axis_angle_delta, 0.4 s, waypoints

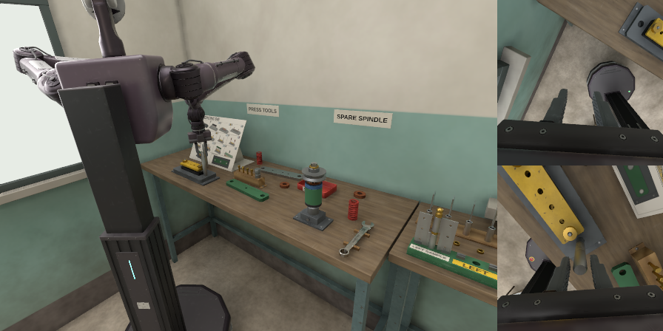R 395 -138 146, 0 0 -100, 36 -93 0, 30. L 441 271 316, 0 0 -100, -27 -96 0, 38. Base. Camera -808 -507 561, 92 10 -37, 8 -99 -8

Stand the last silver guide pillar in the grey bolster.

right position: 5.2 1.1 5.6; rotation: -0.13 -0.13 -0.98 0.3
left position: -0.1 0.0 0.0; rotation: 0.80 -0.60 -0.05 0.1
base: 0.0 0.0 0.0
